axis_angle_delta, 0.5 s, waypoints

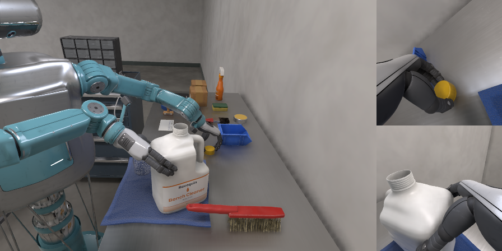R 433 258 1083, 18 72 -67, 97 -25 0, 96, tips 15 -18 119, 21 111 121, 4 107 125. L 355 589 923, 0 0 -100, -50 -87 0, 41, tips 16 -17 124, 21 -73 125, 4 -73 125. Camera 827 -55 1456, -61 64 -47, 71 70 3

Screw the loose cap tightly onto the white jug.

right position: 0.0 0.0 0.0; rotation: -0.06 0.71 -0.70 0.1; gripper: 9.4; thumb: 0.0 1.4 0.4; index: 0.0 -0.9 0.3; middle: 0.0 -0.8 0.1
left position: 0.0 0.0 0.0; gripper: 2.6; thumb: 0.1 -1.5 -0.3; index: -0.1 0.8 -0.1; middle: 0.0 0.5 -0.1
